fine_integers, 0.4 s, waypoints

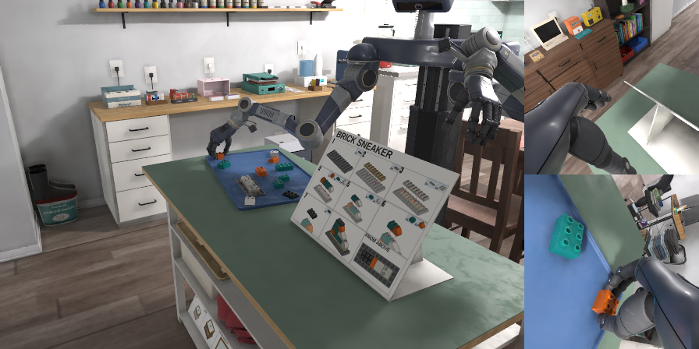R 484 -601 24, -4 -34 -94, 99 -11 0, 28, tips 15 25 125, 24 68 126, 6 68 125, -10 41 65, -21 40 59. L 441 368 316, 33 -17 -93, -56 -83 -5, 96, tips 15 12 123, 21 -106 124, 4 -106 125, -13 -107 122, -28 -104 102. Base. Camera 1365 814 569, -58 -73 -36, -78 62 -1
48423,-60140,2352,21481,19270,-3807,2820,1469,2489,12478,2378,6790,12566,642,6827,12545,-959,4060,6543,-2112,3955,5901,44052,36781,31572,28848,-8900,5811,9600,1502,1197,12309,2110,-10564,12424,399,-10618,12530,-1257,-10691,12154,-2816,-10436,10223,0,0,0

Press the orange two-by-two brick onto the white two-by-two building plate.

48709,-59426,3948,21487,19225,-3753,1060,2011,6610,10579,2050,4668,11734,499,4771,11584,-954,4058,6023,-2016,3958,5556,44073,36745,31578,28849,-8902,5824,9600,1501,1195,12310,2110,-10562,12425,399,-10616,12531,-1257,-10691,12154,-2816,-10435,10223,6,13,1
